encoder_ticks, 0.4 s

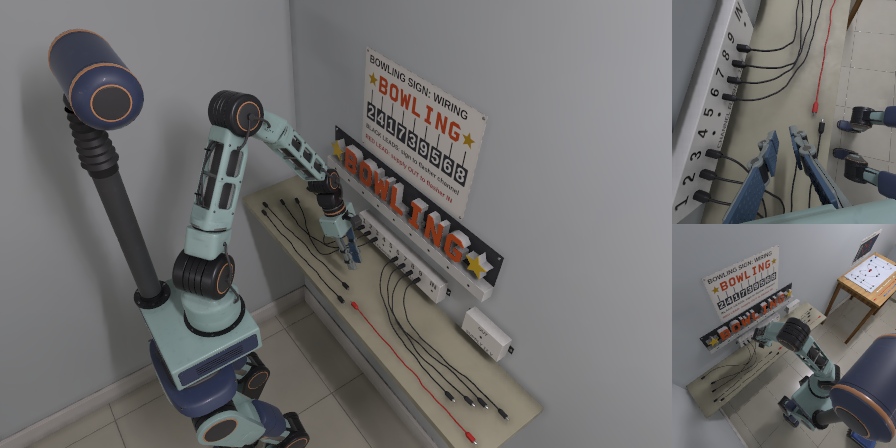R joints -37 31 -25 121 -17 28 94, 470 23 106, 16 -32 -93, -90 -45 -1, 22. Torso joints 375. Base. Camera -145 -784 1205, 41 60 -68, 83 -56 1
1623,2399,1761,3422,1852,2362,3122,22,375,0,0,2048

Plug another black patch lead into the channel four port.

1582,2478,1745,3381,1961,2426,3298,22,375,0,0,2048
